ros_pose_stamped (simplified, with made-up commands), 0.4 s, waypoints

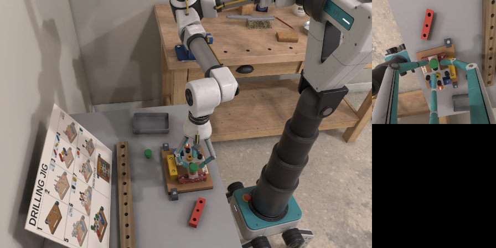R 435 51 126, 0 0 -100, 67 -74 0, 39, tips 0 -26 199, 23 13 199, -23 13 199. Camera 660 639 944, -21 -67 -72, -97 25 5
pose: {position: {x: 0.4348, y: 0.0514, z: 0.1259}, orientation: {x: 0.934, y: 0.357, z: 0.000, w: 0.000}}
gripper: {position: 0.0394}
thumb: {thumb_x: 0.0000, thumb_y: -0.0260, thumb_z: 0.1994}
index: {index_x: 0.0230, index_y: 0.0127, index_z: 0.1991}
middle: {middle_x: -0.0226, middle_y: 0.0129, middle_z: 0.1991}

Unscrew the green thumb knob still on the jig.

pose: {position: {x: 0.4335, y: 0.0525, z: 0.1030}, orientation: {x: 0.956, y: 0.293, z: -0.002, w: -0.002}}
thumb: {thumb_x: 0.0000, thumb_y: -0.0246, thumb_z: 0.1994}
index: {index_x: 0.0221, index_y: 0.0122, index_z: 0.1991}
middle: {middle_x: -0.0224, middle_y: 0.0124, middle_z: 0.1999}
